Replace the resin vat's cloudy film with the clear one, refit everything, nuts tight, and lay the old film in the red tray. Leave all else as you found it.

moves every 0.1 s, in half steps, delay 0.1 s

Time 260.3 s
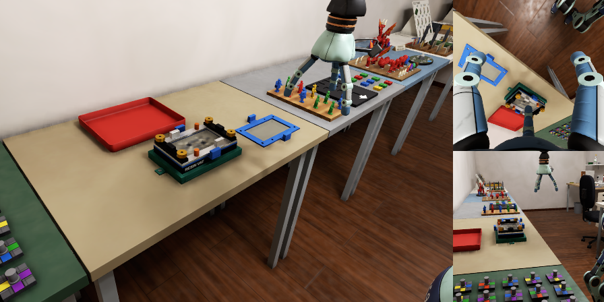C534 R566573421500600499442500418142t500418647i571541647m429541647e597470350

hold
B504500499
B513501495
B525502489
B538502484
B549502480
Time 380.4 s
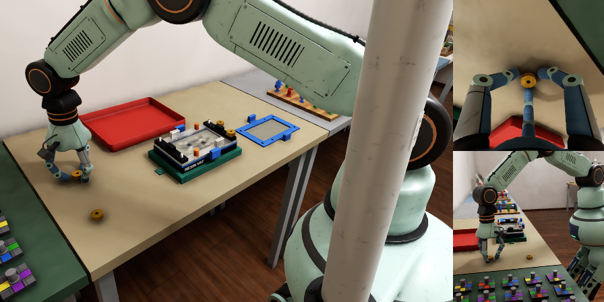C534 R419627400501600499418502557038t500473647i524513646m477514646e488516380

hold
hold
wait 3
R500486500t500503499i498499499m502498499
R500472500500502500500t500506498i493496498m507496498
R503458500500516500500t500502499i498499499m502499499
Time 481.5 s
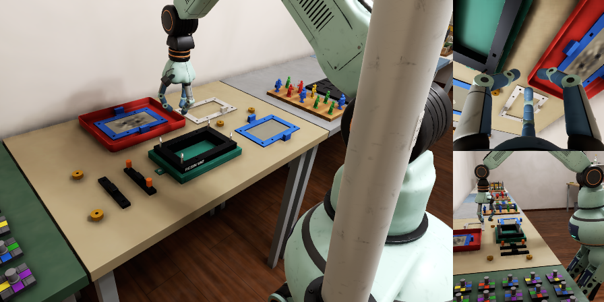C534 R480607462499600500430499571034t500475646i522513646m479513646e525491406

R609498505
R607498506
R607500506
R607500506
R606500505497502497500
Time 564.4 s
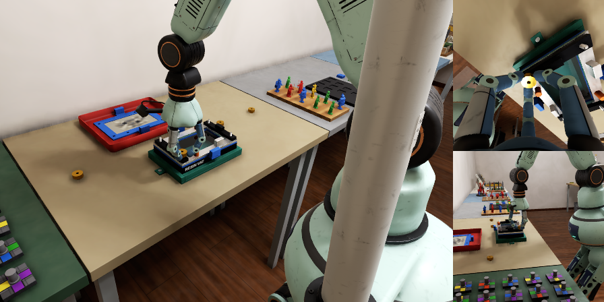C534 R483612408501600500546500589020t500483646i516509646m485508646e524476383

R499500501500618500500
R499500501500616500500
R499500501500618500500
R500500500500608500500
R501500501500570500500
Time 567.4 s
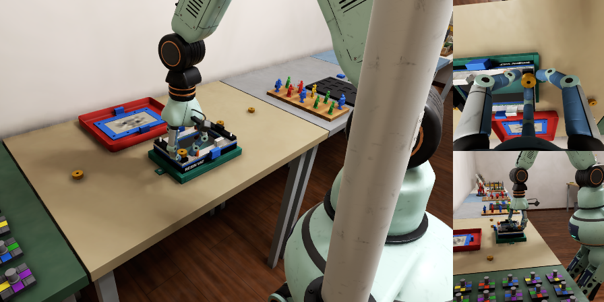C534 R483611408501600499404500472030t500477646i520512646m480511646e524476383

R500500500501382501500
R500500500501382501500
R500500500500384500500
R500500500501382499500
R500500500500382500500
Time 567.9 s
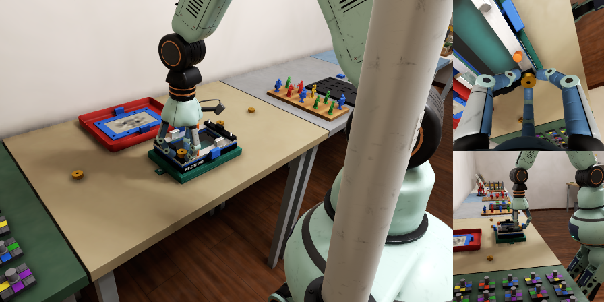C534 R483611408500600499483499401030t500477647i520512646m480512646e524476383

R499500499500384500500
R500500500501390501500
R500500500500432500500
R500500500500476500500
hold
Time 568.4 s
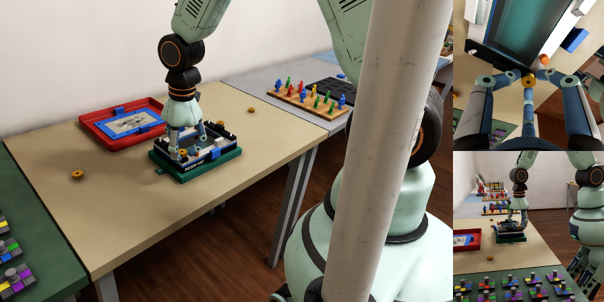C534 R483611408501600499572499430030t500477647i520512646m480512646e524476383

hold
R500500500500502500500t500506500i497498501m504498501
R500500500500504500500
Rt500506500i496497500m504498500
R500500500500504500500t500501499i495497499m506497499
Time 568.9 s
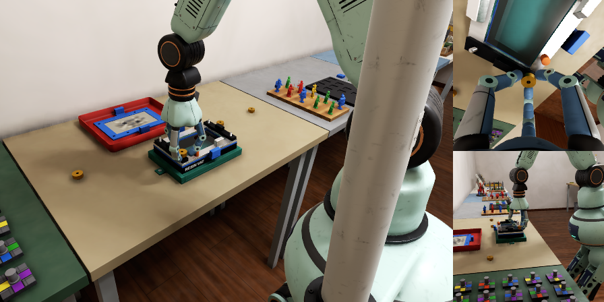C534 R483611408501600499572499430025t500481647i518511647m482510647e524476383

Ri499499499m505497499
R500500500500510500500t500505498i496498498m503498498
R499500501500552500500t500509497i491495496m507495496
R499500501500594500500t500511496i489494495m509494495
R500500500500614500500i488493494m510493494
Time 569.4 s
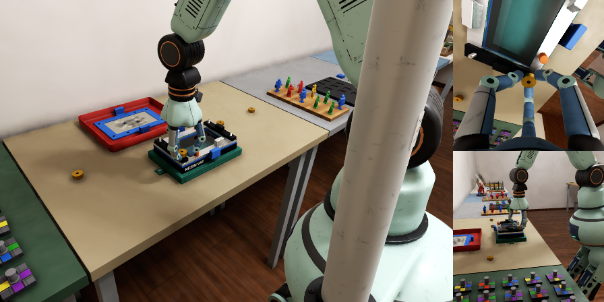C534 R483612408501600499557499418021t500482647i517510647m485510647e524476383

R500500500500618500500t500510496i487492494m511491494
R500500500500618500500t500511495i486492493m512491493
R500500500500616500500t500512495i485492493m512490493
R500500500500618500500
R500500500500616500500
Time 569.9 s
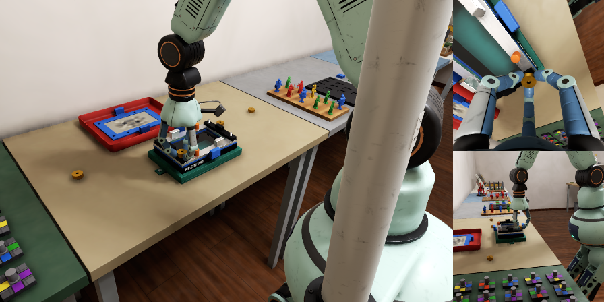C534 R483612408501600500453500412020t500483647i516509647m486510646e524476383

R500500500499616501500
R500500500499618501500
R500500500499616499500
R499500499499618499500
R499500499500616500500
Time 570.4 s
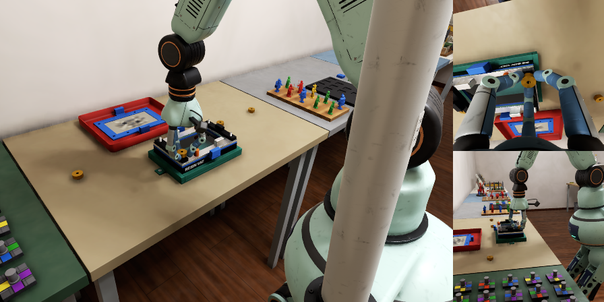C534 R483612408501600499400501503020t500483647i516509647m485509646e524476383

R500500500500616500500
R500500500500616500500
R500500500500616500500
R499500499500616500500
R499500499500618500500
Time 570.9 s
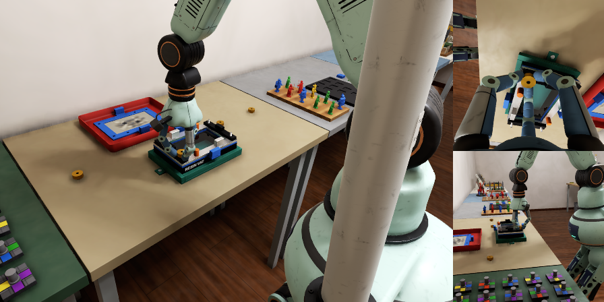C534 R483612408501600499458501591020t500483647i515510647m485509646e524476383

R500500500500618500500i487491493
R500500500500616500500
R500500500500616500500
R499500501500618500500
R499500501500618500500
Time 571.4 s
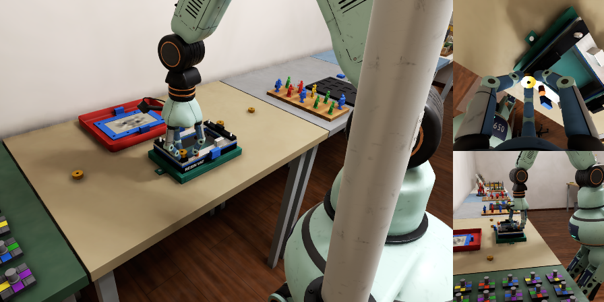C534 R483612408501600499563500577020t500483647i516509647m485509647e524476383

R500500500500620500500
R500500500500618500500
R500500500500608500500
R500500500500566500500
R499500501499522499500
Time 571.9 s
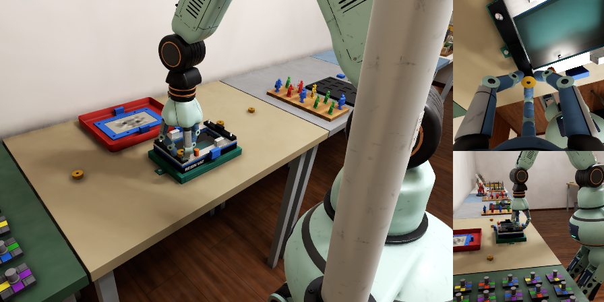C534 R483612408500600499598500478020t500483647i516509647m485509647e524476383

Rt500509496i491493495m508492495
R500500500501500499500
Rt500510495i490492494m509491494
Rt500509496i491493495m508492495
Rt500507497i493495496m506494496
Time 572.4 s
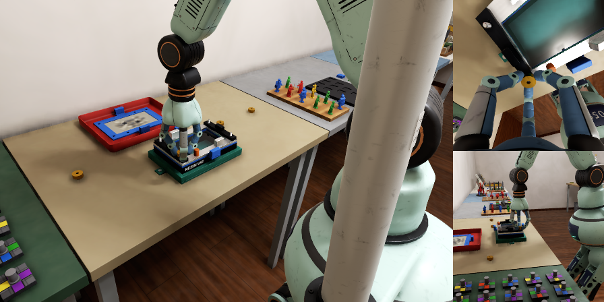C534 R483612408501600500595499469020t500483647i516509647m484509646e524476383

Rt500502499i498498499m502498499
R500498500500490500500t500499500i501501500m499501500
R500498500500448500500t500497500i503502500m497502500
R500500500500404500500t500495500i504502500m496502500
R500500500500386500500t500495500i504502500m496502500
R500500500500384500500i502501500m498501500
